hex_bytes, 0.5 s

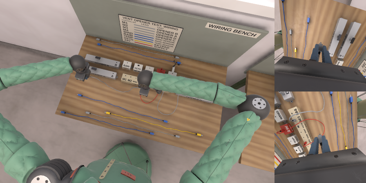R 56 1040 298, 8 100 -5, -32 -2 -95, 13. L -337 1042 401, -7 100 2, 26 0 97, 13. Base. Camera 1265, 0 96 28, 100 0 0

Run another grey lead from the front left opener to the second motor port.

3D159A9AC82B36475DFFF54DA909E27F0363800FFF800800800
